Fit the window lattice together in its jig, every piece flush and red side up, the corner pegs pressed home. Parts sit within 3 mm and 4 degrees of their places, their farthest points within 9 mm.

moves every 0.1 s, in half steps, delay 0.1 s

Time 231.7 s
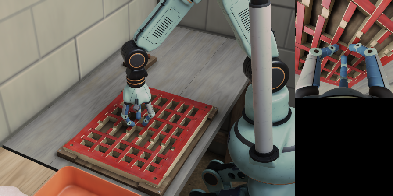C535 R492711514504600498413504550031t500477647i521512647m480512647e551588530

R500466500i500499499m500499499
R500464500i500498499
R500476500
hold
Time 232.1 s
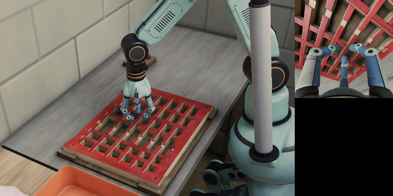C535 R492704514504600498413504550032t500477647i521513647m480512647e555586531

hold
hold
B500499501
B499494504
B498488507
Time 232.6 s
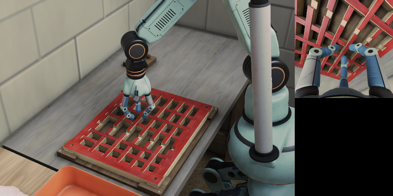C535 R492703514504600498413504550032t500477647i521512647m479512647e555586531

B498482511
B497477515
B496472518
B496469520
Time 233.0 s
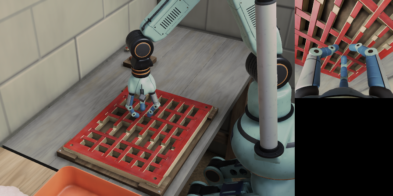C535 R497703516504600498412505547032t500477647i521512647m479512647e560586536

B496466522
B496465523
B495465523
B495465522
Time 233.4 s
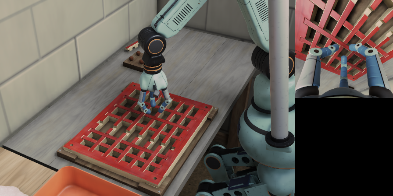C535 R507703522504600499409504541032t500477647i521512647m479512647e568586545

B496467521
B496471519
B497475517
B497479513
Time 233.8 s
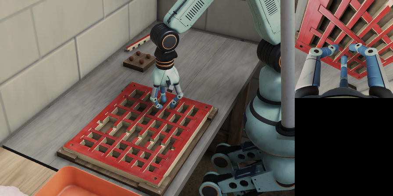C535 R515703528504600499407504536032t500477647i521512647m479512647e576586556

B498485510
B499491506
hold
hold
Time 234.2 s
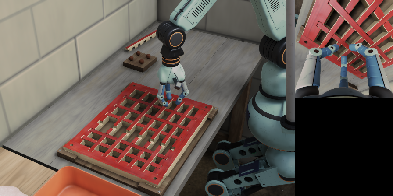C535 R521703532504600499405504532032t500477647i521512647m479512647e580586561

hold
hold
hold
R496500528500502500500t500498500i501501500m499500500
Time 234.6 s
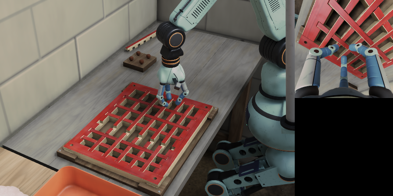C535 R521703532504600499405504532032t500477647i521512647m479512647e579586561

R492500555500504500500
R487500580500506500500t500499500
R487500593502506501500
R486500602502506501500
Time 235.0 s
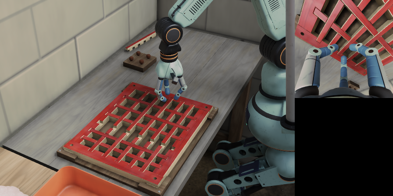C535 R519703542504600498406505535034t500475647i522513647m479512647e580585564

R485500604502506501500
R484500606502506501500
R484500606502506501500
R485500604502508501500
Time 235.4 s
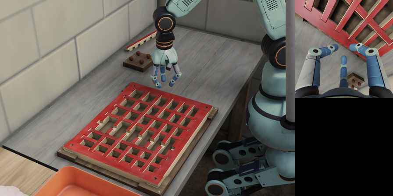C535 R516703565504600498408504539034t500475647i522513647m479512647e581585570

R484500606502508501500
R483500605502506501500
R484500606502506501500
R484500606502506501500
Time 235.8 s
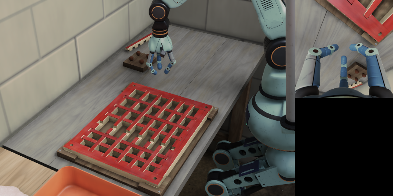C535 R513703588503600498410504544034t500475647i522513647m479512647e579587576

R485500604502508501500
R484500606503508502500
R485500604503506499500
R484500606503506499500
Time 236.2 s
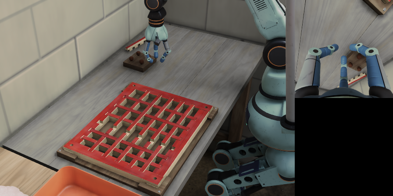C535 R510703608503600498412503548034t500475647i522513647m479512647e574591583

R484500606502508501500
R484500606502508501500
R485500604502506501500
R485500604502506501500
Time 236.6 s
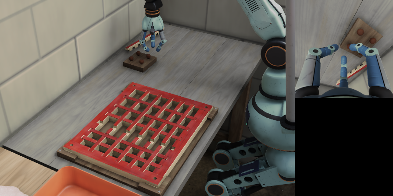C535 R507703634502600498415503553034t500475647i522513647m479512647e569597593

R485500604502506501500
R485500604502506501500
R485500604502506501500
R485500604502508501500
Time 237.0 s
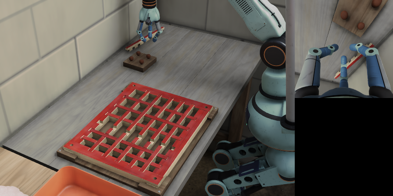C535 R504703656502600498418503557034t500475647i522513647m479512647e564607605

R485502604502508501500
R486506595503506502500
R487514584503504502500
R492526555502504501500
